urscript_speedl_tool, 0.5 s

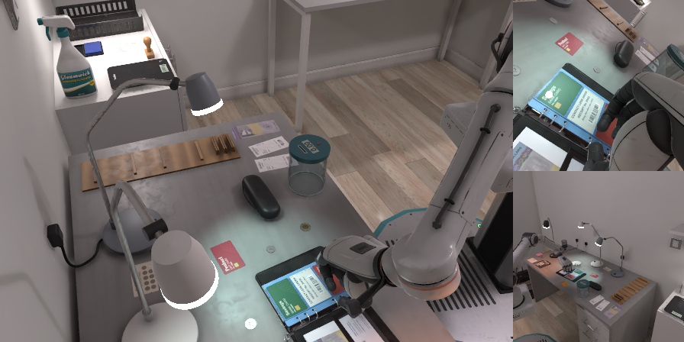R 166 776 491, -1 100 0, -46 0 89, 7, tips 25 46 155, 25 88 156, 9 62 101, -14 57 90, -31 56 81. Base. Camera 809, 0 66 75, 100 1 0

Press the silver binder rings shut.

speedl(in_tool([-0.001, 0.002, -0.113, 0.00, 0.00, 0.00]), a=5)
rq_move(205)
set_thumb([-0.001, -0.013, -0.001])
set_index([-0.001, 0.013, -0.001])
set_middle([0.000, 0.000, 0.010])
set_ring([0.000, 0.000, 0.005])
set_little([0.001, 0.000, 0.005])
set_base([0.000, 0.000, 0.000])
